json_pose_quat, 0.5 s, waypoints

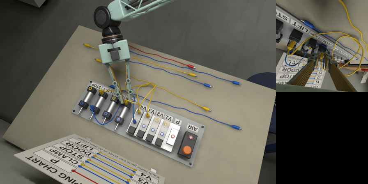R 874 605 75, -48 66 -57, -81 -59 0, 21. Camera 647 814 839, 22 -31 -92, -90 -42 -8
{"arm": {"position": [0.874, 0.605, 0.075], "rotation": [0.211, -0.790, 0.404, 0.411], "gripper": 0.021}}

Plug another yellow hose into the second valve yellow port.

{"arm": {"position": [0.883, 0.581, 0.121], "rotation": [0.199, -0.821, 0.355, 0.400]}}
